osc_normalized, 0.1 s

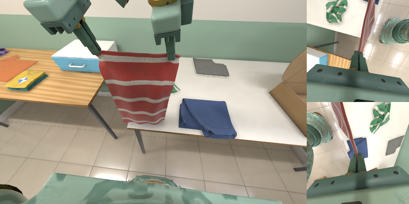R 434 -15 425, 26 -21 -94, 97 1 26, 3. L 427 198 433, 24 -9 -97, -97 0 -24, 3. Base. Head 6 51. Camera 151 8 563, 62 6 -78, 10 -100 0

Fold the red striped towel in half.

[0.025, -0.001, -0.019, 0.000, 0.000, 0.000, 0.98, 0.021, -0.002, -0.020, 0.001, -0.007, 0.000, 1.00, 0.000, 0.000, 0.000, 0.000, 0.000]
